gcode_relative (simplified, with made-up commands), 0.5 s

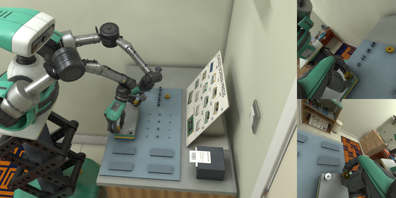R 424 -35 76, -1 1 -100, -49 -87 0, 17, tips 17 31 124, 24 61 125, 6 65 125, -11 43 56, -22 42 50. L 480 154 77, -1 0 -100, 94 -34 -1, 18, tips 14 -30 124, 24 -63 125, 6 -63 125, -10 -43 56, -22 -42 51. Base. Camera 681 -966 1080, -9 75 -66, 99 10 -2

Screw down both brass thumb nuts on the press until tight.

T1 G91 G1 X-0.9 Y-0.7 Z-2.0 A0.0 B-0.1 C21.3 S24.5
T1 M100 (thumb) 0.5 -12.9 3.1
T1 M100 (index) 1.3 7.5 1.5
T1 M100 (middle) 0.7 10.6 2.6
T2 G91 G1 X-0.1 Y0.1 Z-0.7 A0.1 B0.1 C21.6 S25.5
T2 M100 (thumb) 2.8 13.4 3.2
T2 M100 (index) 1.0 -10.5 2.0
T2 M100 (middle) -0.1 -7.8 2.2
